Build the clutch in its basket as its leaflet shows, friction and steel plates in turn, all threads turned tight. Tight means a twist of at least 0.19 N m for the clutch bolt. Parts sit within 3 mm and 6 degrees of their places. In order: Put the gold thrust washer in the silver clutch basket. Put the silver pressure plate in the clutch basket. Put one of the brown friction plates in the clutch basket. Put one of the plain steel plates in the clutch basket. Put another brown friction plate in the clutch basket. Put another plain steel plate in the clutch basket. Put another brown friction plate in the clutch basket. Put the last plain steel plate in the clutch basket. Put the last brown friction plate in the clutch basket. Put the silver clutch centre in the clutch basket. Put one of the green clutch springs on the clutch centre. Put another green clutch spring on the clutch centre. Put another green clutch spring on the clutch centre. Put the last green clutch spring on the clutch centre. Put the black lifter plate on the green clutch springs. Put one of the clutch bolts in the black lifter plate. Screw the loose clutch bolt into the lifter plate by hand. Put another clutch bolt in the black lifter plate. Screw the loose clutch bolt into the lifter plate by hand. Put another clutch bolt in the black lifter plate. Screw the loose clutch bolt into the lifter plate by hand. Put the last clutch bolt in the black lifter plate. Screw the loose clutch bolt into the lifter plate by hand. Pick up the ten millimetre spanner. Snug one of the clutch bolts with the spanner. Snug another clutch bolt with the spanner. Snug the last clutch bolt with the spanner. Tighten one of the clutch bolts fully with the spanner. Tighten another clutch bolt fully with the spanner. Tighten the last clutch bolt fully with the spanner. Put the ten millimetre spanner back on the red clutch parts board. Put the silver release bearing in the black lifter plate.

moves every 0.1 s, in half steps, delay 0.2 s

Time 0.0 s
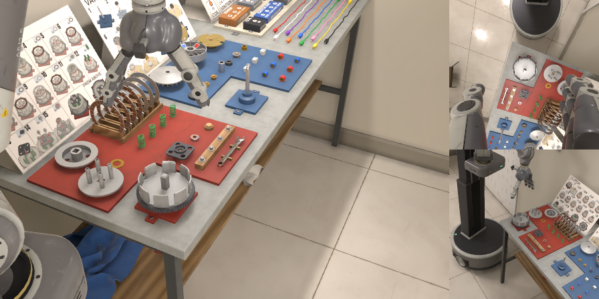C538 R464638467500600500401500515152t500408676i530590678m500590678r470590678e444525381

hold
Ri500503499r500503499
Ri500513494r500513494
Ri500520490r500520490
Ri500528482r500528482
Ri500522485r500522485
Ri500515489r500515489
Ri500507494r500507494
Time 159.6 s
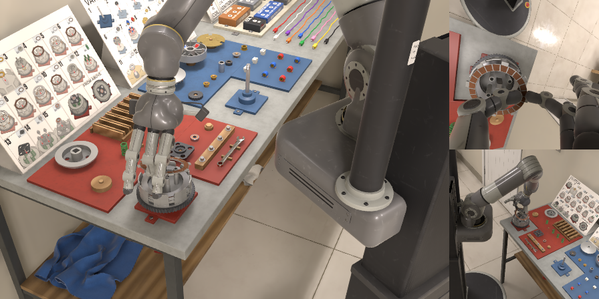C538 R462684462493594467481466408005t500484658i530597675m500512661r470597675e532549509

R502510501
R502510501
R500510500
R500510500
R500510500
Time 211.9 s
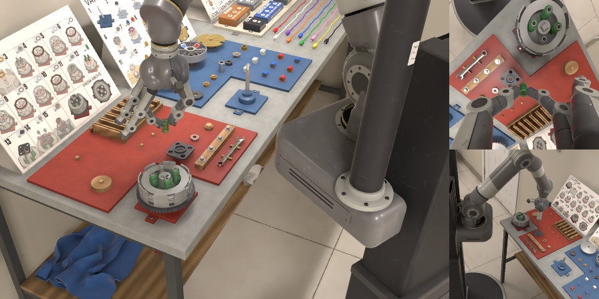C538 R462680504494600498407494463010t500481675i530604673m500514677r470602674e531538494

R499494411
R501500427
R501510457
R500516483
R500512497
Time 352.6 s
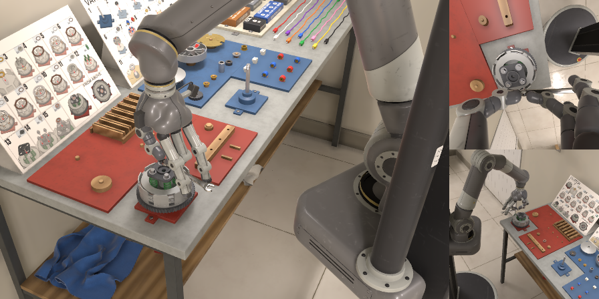C538 R465680464499600499577500436008t500483658i530594676m500514660r470597676e546554448

R498526496499484502500e490508525
R500524500
R500514497
R501504498500500500500
hold
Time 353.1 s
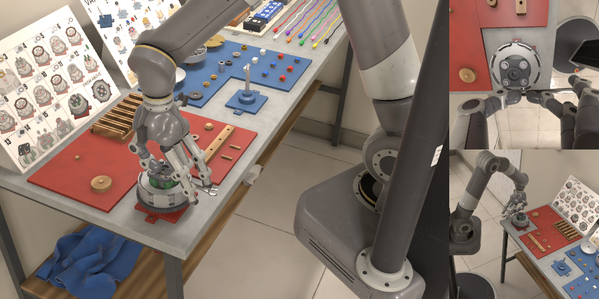C538 R464687463499600498586500449008t500483658i530594676m500514660r470597676e543556452

hold
hold
R502500504500496500500
R503502510502494501500e505502513
R505502511502494501500e507502517
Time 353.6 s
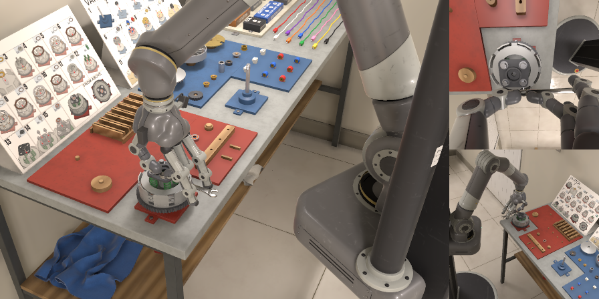C538 R464687463498600498586501450008t500483658i530594676m500514660r470597676e542556453

R505500511500494500500e507502515
R506500509e505502511
R504502508e503500507
R504504505e499500504
R502506501e498502503
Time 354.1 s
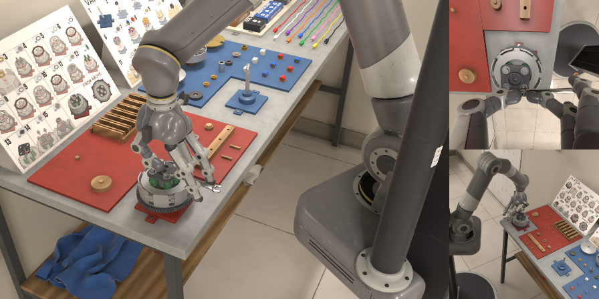C538 R466687466498600499589501454008t500483658i530594676m500514660r470597676e544557456

R501504498e499502502
R500504497e497502500
Re496502502
R499504502
R500506503
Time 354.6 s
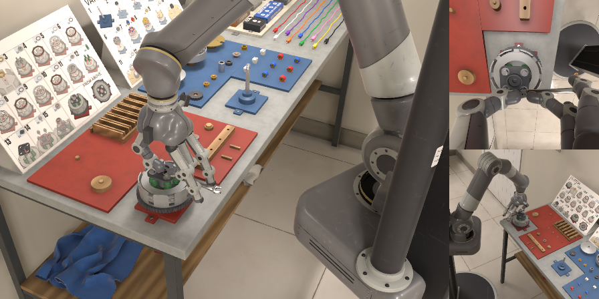C538 R466688466498600499589501454008t500483658i530594676m500514660r470597676e544557457

hold
R502508501
R502508501
R502508501501500498500
hold
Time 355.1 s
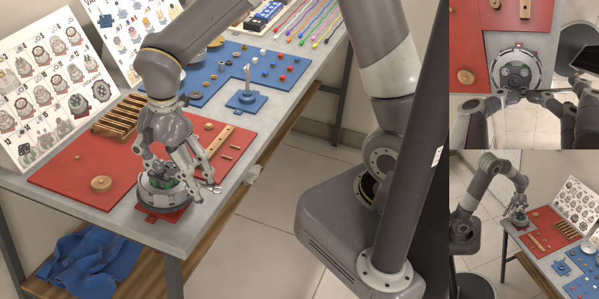C538 R466689466498600499589501454008t500483658i530594676m500514660r470597676e543557457

R500506503500500500500
hold
hold
R500500500t500521487m500468475r500499500
R500496500
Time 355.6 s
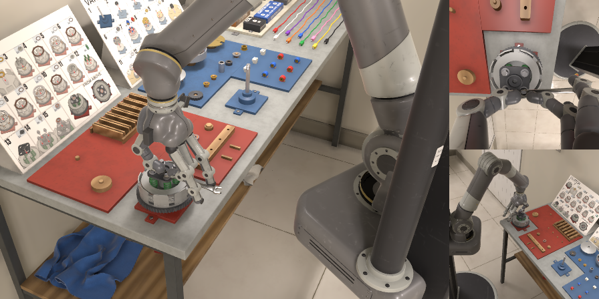C538 R466689466498600500589502454008t500483658i530594676m500514660r470597676e543557457

R500490500
R500486500r500498500
R494488488
R489496477
R490500483
